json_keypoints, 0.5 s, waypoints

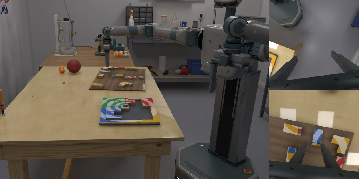R 405 -819 84, 0 1 -100, -57 -82 0, 53. L 603 425 259, 0 0 -100, 0 100 0, 128. Base. Camera 1484 1032 620, -56 -76 -33, -81 58 2
{"right": {"points": [405.6, -820.0, 203.8, 426.0, -789.0, 84.0, 384.1, -848.9, 83.7]}, "left": {"points": [602.9, 424.8, 379.1, 602.6, 498.9, 259.1, 602.8, 350.9, 259.0]}, "base": [0.0, 0.0, 0.000]}

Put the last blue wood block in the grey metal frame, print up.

{"right": {"points": [404.2, -832.4, 190.8, 425.3, -803.0, 70.7, 380.9, -861.0, 70.9]}, "left": {"points": [602.8, 424.9, 379.1, 602.6, 498.9, 259.1, 602.7, 350.9, 259.1]}}
